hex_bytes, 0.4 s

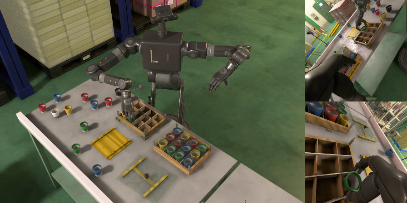R -189 1351 1375, 1 100 -1, 14 -1 -99, 56, tips 15 11 124, 24 82 125, 6 83 126, -10 42 62, -22 39 56. L 359 1148 1414, 0 100 0, 94 0 33, 96, tips 15 12 123, 21 -106 124, 4 -106 125, -13 -107 122, -28 -104 102. Base. Camera 2265, -3 66 75, 100 4 0

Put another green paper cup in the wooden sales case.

65180E65281480D7C66758008008008008008008008008008017FE81E7F9807812800800800800800800000800800800800800800800800800800800800800800800800800800
